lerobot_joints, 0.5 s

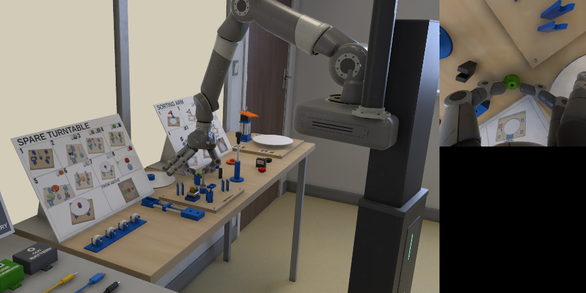R joints -6 59 -6 97 18 27 -88, 622 33 816, 4 8 -100, 47 88 9, 24, tips 0 -25 158, 30 124 157, 0 23 160, -30 125 157. Torso joints 884. Base. Camera -430 1189 1356, 61 -75 -27, -77 -64 3
{"j1.pos": -5.7, "j2.pos": 59.4, "j3.pos": -5.9, "j4.pos": 96.5, "j5.pos": 17.6, "j6.pos": 27.2, "j7.pos": -88.3, "grip.pos": 16, "thumb_x.pos": 0.0, "thumb_y.pos": -24.6, "thumb_z.pos": 157.5, "index_x.pos": 30.3, "index_y.pos": 124.4, "index_z.pos": 157.3, "middle_x.pos": 0.0, "middle_y.pos": 23.1, "middle_z.pos": 159.7, "ring_x.pos": -30.3, "ring_y.pos": 124.8, "ring_z.pos": 156.9, "t1.pos": 884.1, "forward.pos": 0.0, "left.pos": 0.0, "turn_left.pos": 0.0}

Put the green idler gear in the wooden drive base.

{"j1.pos": -5.8, "j2.pos": 59.5, "j3.pos": -5.8, "j4.pos": 96.5, "j5.pos": 17.7, "j6.pos": 27.1, "j7.pos": -88.2, "grip.pos": 7, "thumb_x.pos": 0.0, "thumb_y.pos": -18.2, "thumb_z.pos": 157.5, "index_x.pos": 30.3, "index_y.pos": 124.4, "index_z.pos": 157.6, "middle_x.pos": 0.0, "middle_y.pos": 15.5, "middle_z.pos": 159.7, "ring_x.pos": -30.3, "ring_y.pos": 124.8, "ring_z.pos": 156.9, "t1.pos": 884.1, "forward.pos": 0.0, "left.pos": 0.0, "turn_left.pos": 0.0}
